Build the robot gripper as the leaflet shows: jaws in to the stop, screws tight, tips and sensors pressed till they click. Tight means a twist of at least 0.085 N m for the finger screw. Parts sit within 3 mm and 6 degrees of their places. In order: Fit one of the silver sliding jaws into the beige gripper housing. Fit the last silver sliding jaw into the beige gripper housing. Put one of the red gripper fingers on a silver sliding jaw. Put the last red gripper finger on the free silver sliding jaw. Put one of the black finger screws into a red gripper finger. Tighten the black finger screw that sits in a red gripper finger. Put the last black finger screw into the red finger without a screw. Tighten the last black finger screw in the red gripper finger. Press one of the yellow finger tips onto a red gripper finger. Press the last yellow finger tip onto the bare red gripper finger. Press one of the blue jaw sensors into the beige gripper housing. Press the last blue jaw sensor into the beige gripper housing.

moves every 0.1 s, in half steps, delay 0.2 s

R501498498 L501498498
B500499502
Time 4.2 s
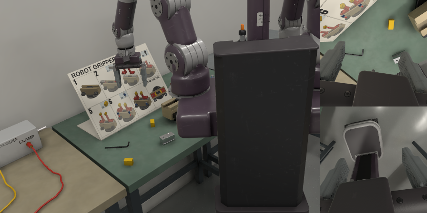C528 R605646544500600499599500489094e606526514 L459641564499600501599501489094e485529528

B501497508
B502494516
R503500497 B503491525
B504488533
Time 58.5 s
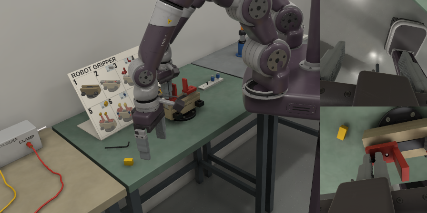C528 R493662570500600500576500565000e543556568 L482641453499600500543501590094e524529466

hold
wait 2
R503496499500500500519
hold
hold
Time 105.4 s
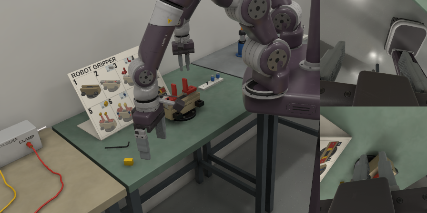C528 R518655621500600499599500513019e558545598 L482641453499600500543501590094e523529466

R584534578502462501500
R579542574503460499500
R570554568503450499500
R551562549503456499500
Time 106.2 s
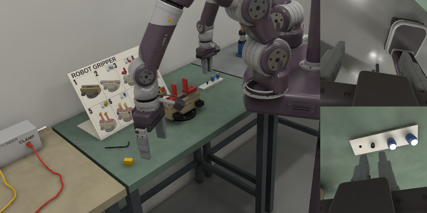C528 R543675645500600499577501564019e566559617 L482641453499600500543501590094e523529466

hold
R503502499
R498520499
R496538498
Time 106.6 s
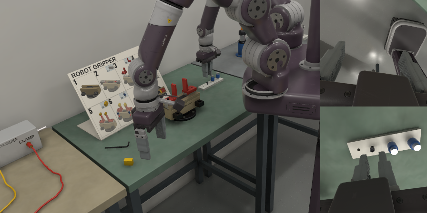C528 R543676645500600500576500565019e566559617 L482641453499600500543501590094e523529466

R498540499
R501530498
R503516499
R503504499
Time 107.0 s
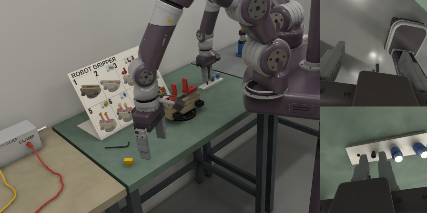C528 R542683645500600500576500565019e564565619 L482641453499600500543501590094e523529466

hold
R501498498502498501481
hold
R502498501500500500500
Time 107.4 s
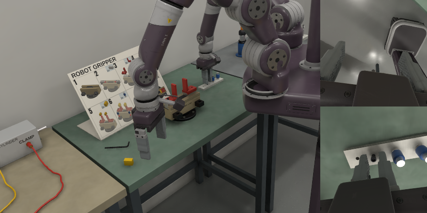C528 R542685645500600500576500565019e564566619 L482641453499600500543501590094e523529466

hold
R502496501
R501484498
R501468498
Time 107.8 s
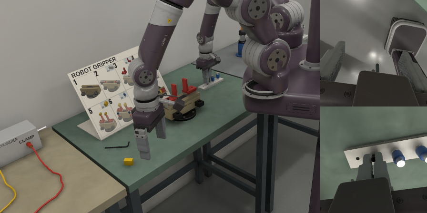C528 R542685645500600500576500565008e564566619 L482641453499600500543501590094e523529466

R503446499
R503436499
R503456499
hold
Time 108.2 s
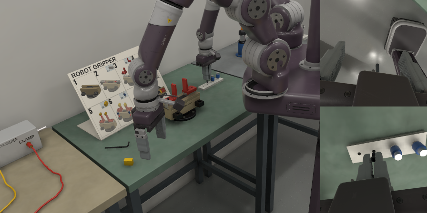C528 R542679645500600501576500565008e565561617 L482641453499600500543501590094e523529466

R503498499
hold
R500494496
R488470468
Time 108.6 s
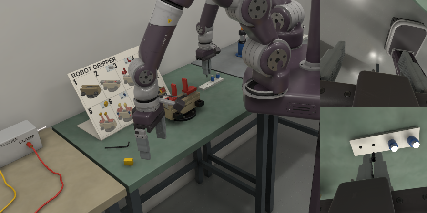C528 R542673645500600500576500565008e566557616 L482641453499600500543501590094e523529466

R475448437
R467446416
R465456406
R462464402
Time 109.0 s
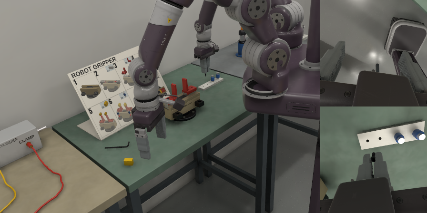C528 R538666636500600501576499565008e565549607 L482641453499600499543501590094e523529466

R462466402
R462468402
R462468402
R462472402
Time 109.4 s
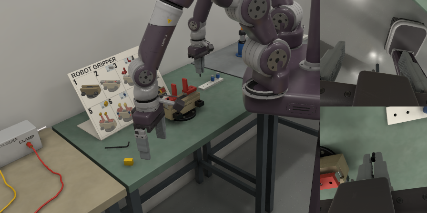C528 R530659616500600502576499565008e562542593 L482641453499600500543501590094e523529466

R463478405
R474502430496500500500
R485522460
R494522484
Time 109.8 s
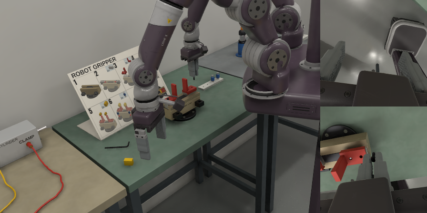C528 R522654596501600501576499565008e559539582 L482641453499600500543501590094e523529466

hold
hold
hold
hold
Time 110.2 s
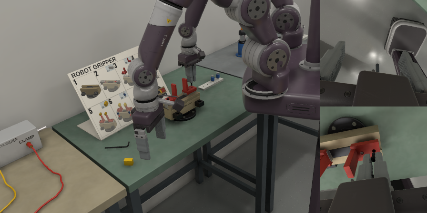C528 R520657593500600500576500565008e557541582 L482641453499600500543501590094e523529466

R502502501501500503500
R501508503
R502510501
R504508502
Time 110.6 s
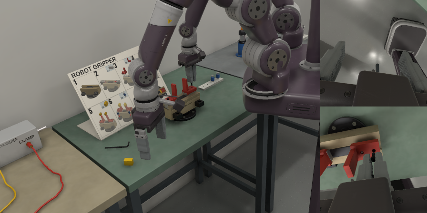C528 R520658593499600500576500565008e557542582 L482641453499600500543501590094e523529466

R504508502
R502508501
R502508501
R502508501
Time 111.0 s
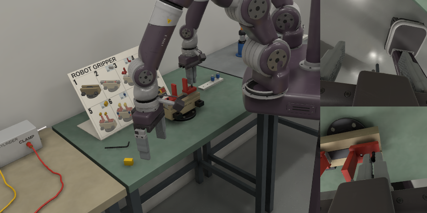C528 R520660593499600500576500565008e555543582 L482641453499600500543501590094e523529466

R502508501
R503508499
R504508500
R504508502
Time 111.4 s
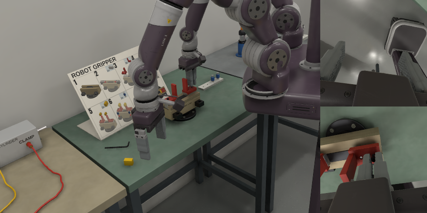C528 R520662593499600500576500565008e554545582 L482641453499600500543501590094e523529466

R504498502
hold
R502498501
hold
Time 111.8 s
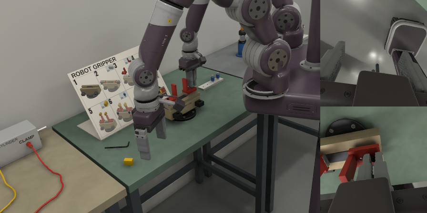C528 R520663593499600500576500565008e554545582 L482641453499600500543501590094e523529466

hold
hold
R502498501500524500500
R502500501500552500500
R502500501500580500500
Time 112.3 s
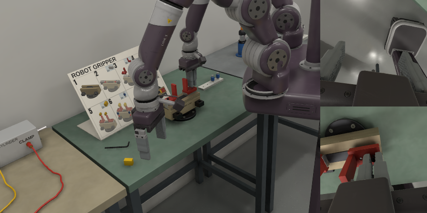C528 R520663593499600500577500564008e554545582 L482641453499600500543501590094e523529466

R504500502500602500500
R504500502499612502500
R504500502499614502500
R504500502500614500500
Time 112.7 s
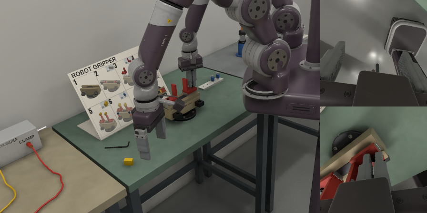C528 R520663593500600501600500505008e554545582 L482641453499600500543501590094e523529466

R504500500500614500500
R504500500499616502500
R504500500499610502500
R504500500498590499500
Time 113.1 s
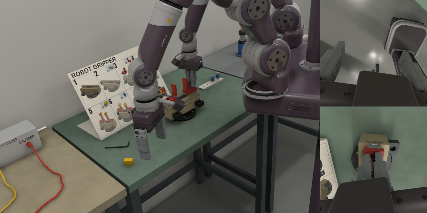C528 R520663593501600501577500436008e554545582 L482641453499600500543501590094e523529466

R504500500498566499500
R504500500500536500500
hold
hold
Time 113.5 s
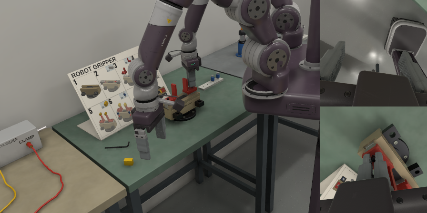C528 R520663593501600500516500401008e554545582 L482641453499600500543501590094e523529466

hold
R505500498500500500515
R505500498500500500509
hold
